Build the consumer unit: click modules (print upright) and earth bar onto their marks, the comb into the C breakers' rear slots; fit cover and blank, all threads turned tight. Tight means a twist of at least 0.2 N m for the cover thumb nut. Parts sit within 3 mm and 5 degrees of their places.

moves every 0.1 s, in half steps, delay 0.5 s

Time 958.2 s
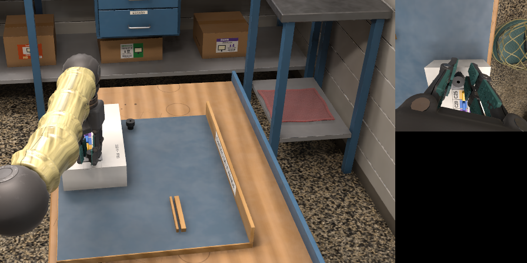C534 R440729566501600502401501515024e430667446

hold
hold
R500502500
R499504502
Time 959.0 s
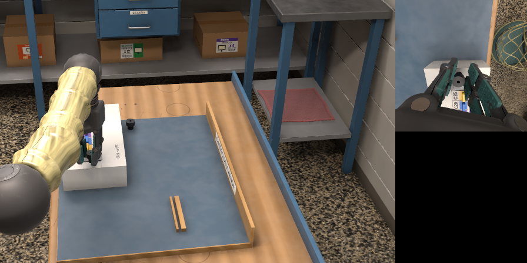C534 R440729566500600500401500514024e430666447

R498504501
R498504501
R500504500
R500504500
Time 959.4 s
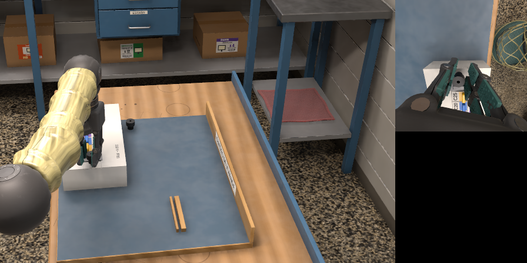C534 R440730566500600500401500515024e430667447

R499504502
hold
R499506502
hold
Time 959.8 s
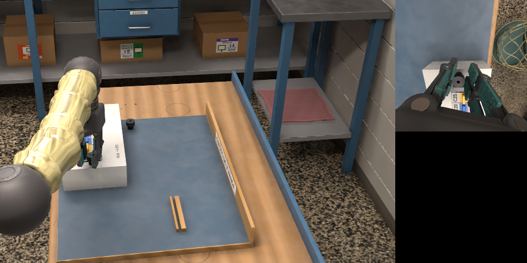C534 R440731566500600500401500515024e430667446

R500504500
hold
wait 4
R498506499
hold
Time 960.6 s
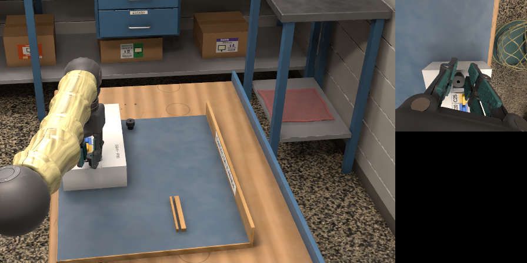C534 R440731566500600501401500515024e430667446

R498504501
R499504504
R499504502
hold
R501504502
R502504501
hold
R502506499
R501504498
hold
R499506498
hold
R497504497
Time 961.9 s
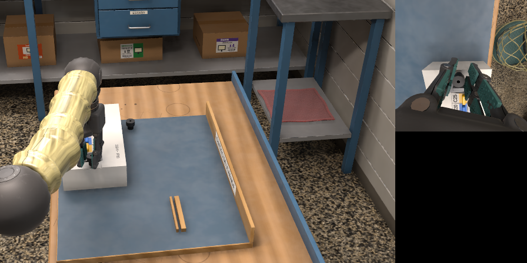C534 R440731566500600501401500514024e430667446

R496504499
R494504498
R494506500
R493504502
hold
R495504503498500501500
R498504501498502501500
R499504502
R502504501500502500500
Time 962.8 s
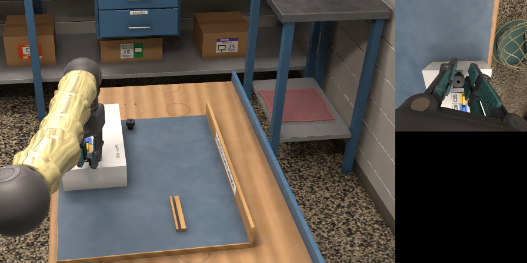C534 R440731566501600501401500515024e430667446

hold
R502506499498502499500
hold
R502504499
R504504501
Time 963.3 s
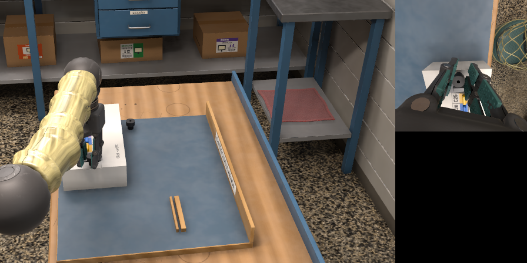C534 R440731566500600501401500517024e430667446

hold
R506506500500500500500
R509506498
R509504498
R504504499
R502506501500500500500
hold
R500504500500498500500
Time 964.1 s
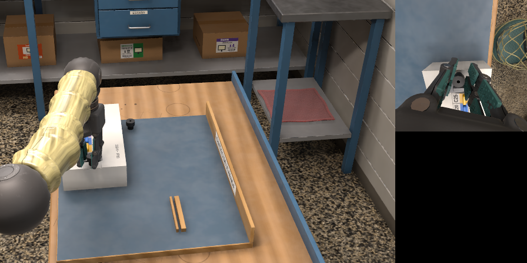C534 R440731566500600501401500516024e430667446

R498502499
R496498499
R496500499498498501500
R496502499
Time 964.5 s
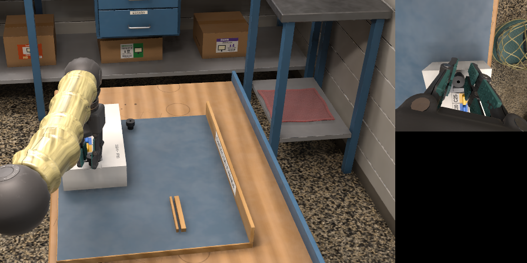C534 R440731566500600501401500516024e430667446

R496504499500500500500
R496504499500502500500
R496504493
R495506490
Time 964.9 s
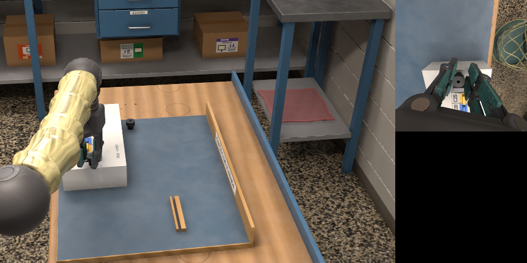C534 R440731566500600501401500515024e430666446

R495504490498500501500
R495504494
R498506499498500501500
R498506499500500500500
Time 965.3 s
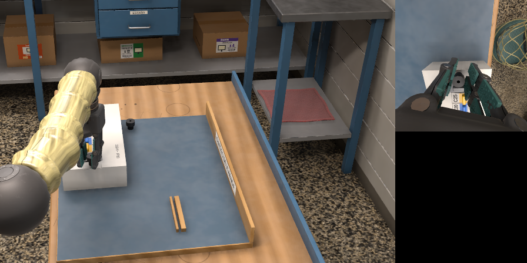C534 R440731566500600502401500516024e429666446

R500504500
R499502502500502500500
R501500502
hold
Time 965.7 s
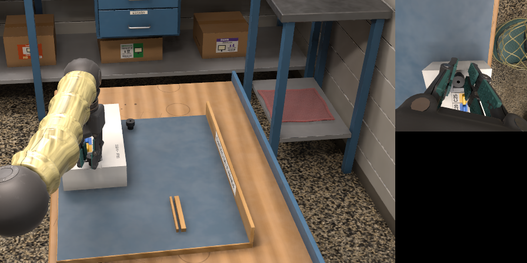C534 R440731566500600502401500516024e429666446

R501502502500500500500
R499502502500498500500
hold
R499504502
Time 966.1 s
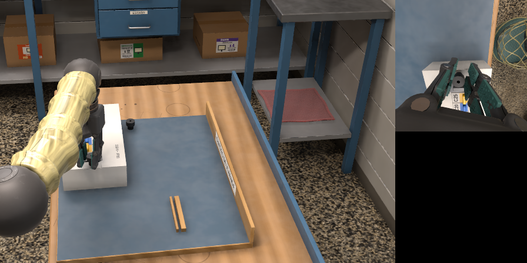C534 R440731566500600502401500517024e429666446

R497504503
R494504505
hold
R492504506
R493504504
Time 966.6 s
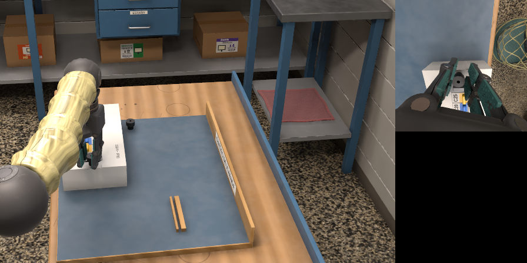C534 R440731566501600502401500516024e429666446

R499498502500500500500
hold
hold
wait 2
R499500504500500500512
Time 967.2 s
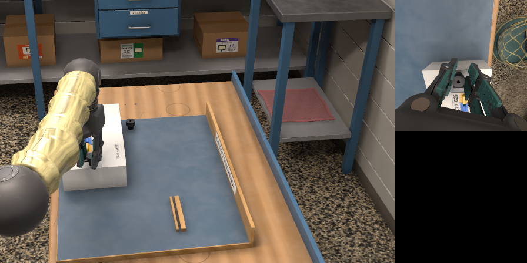C534 R440731566501600502401500516024e429666446

hold
hold
hold
R500498506
R501498523498500501500
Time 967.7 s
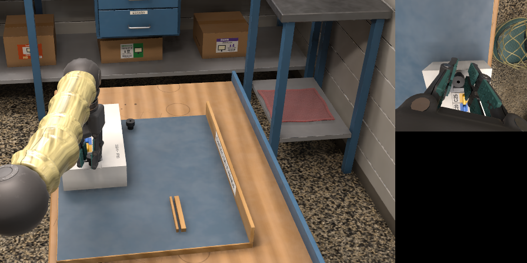C534 R440731566501600502401500516028e429666446

R503500530496500501500
hold
R499500504
hold
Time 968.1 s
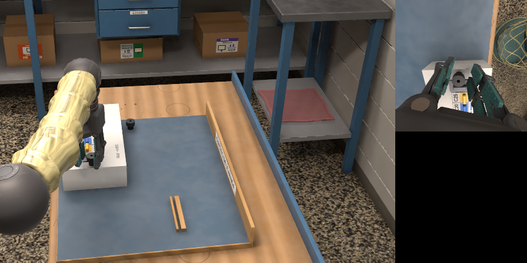C534 R440731567501600502401500516036e430666446

hold
hold
R499498502500520500479
R500498500500546500500e500500500
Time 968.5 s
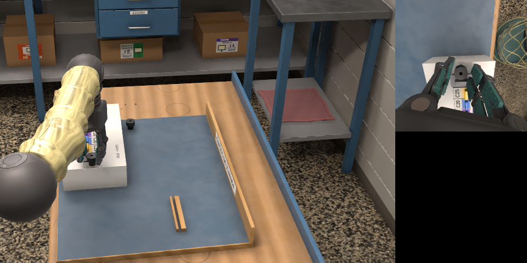C534 R440731570500600500401500516036e432664451

R500500500500572500500
R498502499500590500500e498492499
R498500499500600500500
R498500499500602500500e498492499
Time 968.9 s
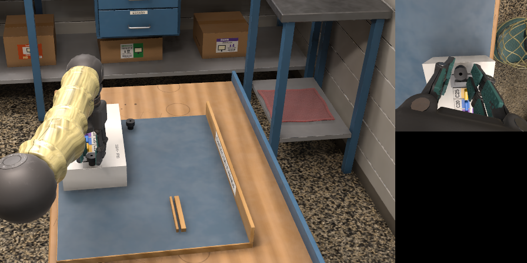C534 R440731571500600500404500527024e432664451

R498500499498600499500
R498500499498600499504e499492502
R498500499499600498500
R498500499501602498500e498490501
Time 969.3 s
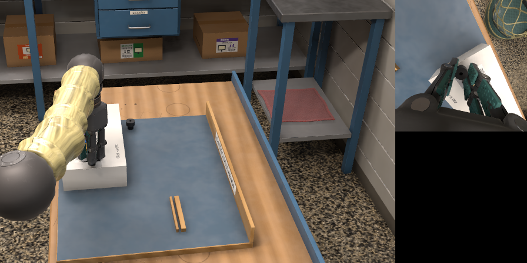C534 R441731571500600500443500582023e431662451

R498500499500602500500
R498500499500600500500e498490506
R498500499500600500500
R498500499500600500500e498490501
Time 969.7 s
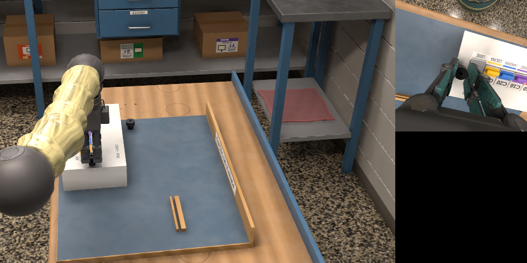C534 R441731571500600500516500599023e431660452

R498500499500602500500
R498500499500600500500e498490506
R498500499498600499500
R498500499498602499500e498486501
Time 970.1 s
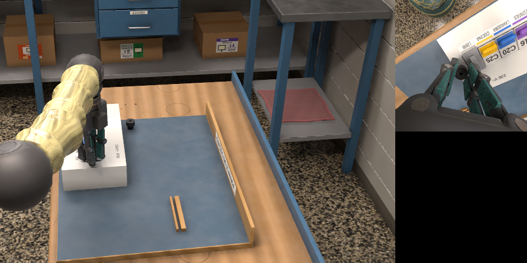C534 R441731571500600500574500568023e430658452

R498500499500602500500
R498500499500600500500e497488503
R498500499498598499500
R498500499498600499500e498488501
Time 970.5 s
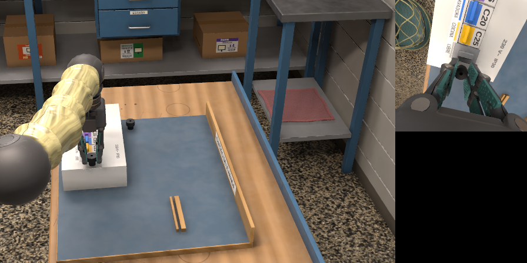C534 R441731571500600500599500487023e430655453

R498500499498602499500
R498500499499600498500e497484503
R498500499499602498500
R498500499500600500500e495484503
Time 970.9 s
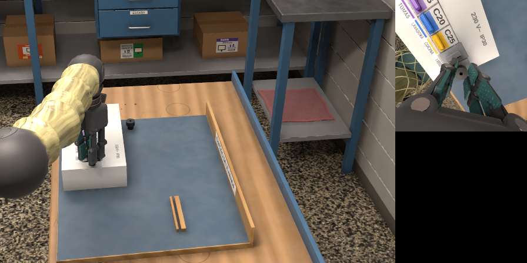C534 R441731571500600500563501422023e429652453

R498500499500600500500
R498500499500600500500e496484507
R498500499500600500500
R498500499500600500500e494482505
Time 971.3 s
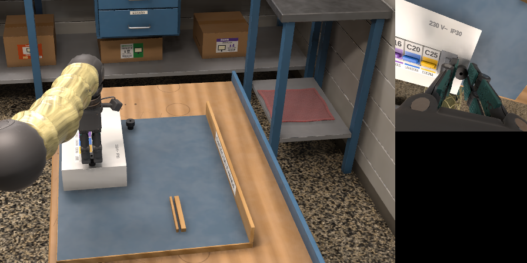C534 R440731571500600500500500400022e428648454

R498500499498600499500e496484505
R498500499500576500500
R498500499500542500500
R498500499498520499500
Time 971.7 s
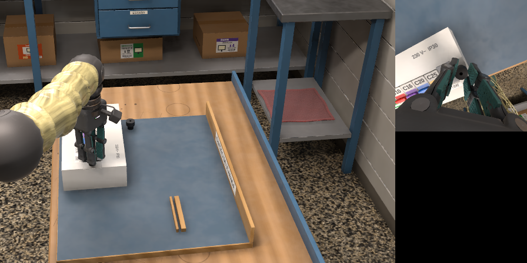C534 R441731571500600501431500427022e427644455

R498500499498514499500
R498500499500512500500
R498500499500512500500
R498500499500512500500e500502500
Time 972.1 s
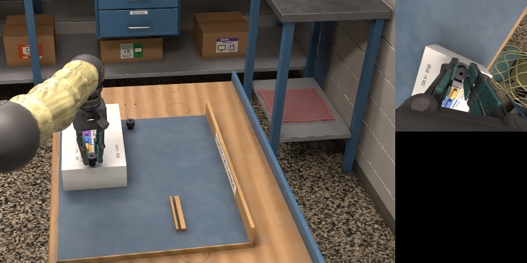C534 R441731571500600501403500475022e426641456

R498500499500512500500
R495502503500510500500e493472515
R490504505499508502500e475414542
R495502503498512499500e452374561
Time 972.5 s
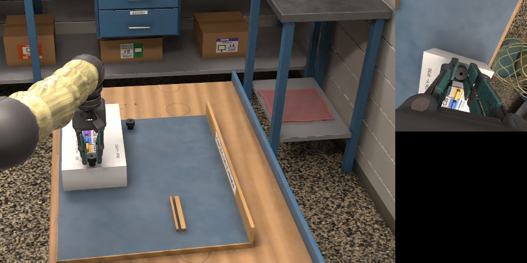C534 R440731571500600500401500485022e426640456

R496502499498514499500e450384562
R496500499498514499500e458412554
R499500498498512499500e464428550
R497500497498512499500e466438550
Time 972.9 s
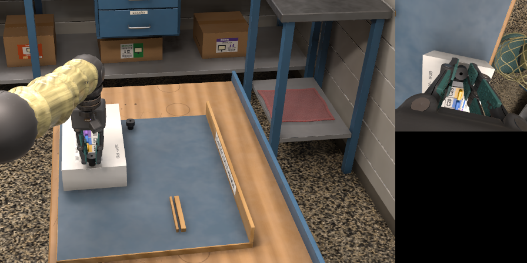C534 R440731571500600501400500494022e423632460

R496500499498512499500e466442550
R497500497498516501500e459434565
R497500497498526501500e441418591
R497500497498534499500e431414611
